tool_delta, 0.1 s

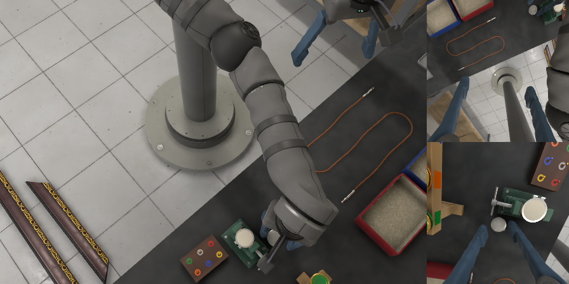R 150 840 143, 0 100 0, -90 0 45, 47. L 231 590 443, 0 100 0, -99 0 -13, 124. Camera 880, 1 92 40, 100 -1 0

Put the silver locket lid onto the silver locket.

R500502513500500499500
